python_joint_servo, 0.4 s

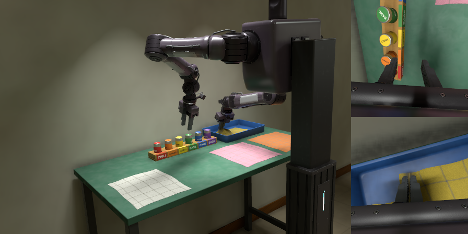R joints 28 -6 5 53 16 -50 -9, 686 -237 860, 49 -8 -87, -16 -99 0, 3. L joints 97 40 -119 108 -58 -17 65, 487 165 991, 26 0 -96, -96 1 -26, 45. Torso joints 874. Base. Camera -811 1069 1412, 82 -53 -23, -55 -83 -6
right.servo_j([0.495, -0.096, 0.091, 0.926, 0.273, -0.866, -0.162])
right.gripper.move(0.003)
left.servo_j([1.684, 0.694, -2.082, 1.888, -1.017, -0.299, 1.133])
left.gripper.move(0.045)
torso.move(0.874)
base.move(0.000, 0.000, 0.000)

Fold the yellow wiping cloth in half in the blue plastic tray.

right.servo_j([0.535, -0.094, 0.096, 0.838, 0.260, -0.818, -0.146])
right.gripper.move(0.001)
